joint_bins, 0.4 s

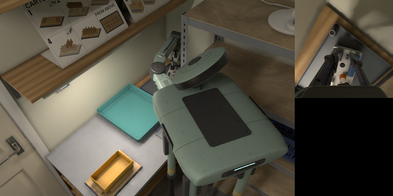R joints -12 101 93 58 -97 -89 -23, 879 -201 91, 11 -1 -99, -40 -92 -3, 32. Torso joints 618. Base. Camera -563 380 1300, 68 -15 -71, -30 -95 -9

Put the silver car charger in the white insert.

146 122 129 82 143 144 111 67 128 128 128 128
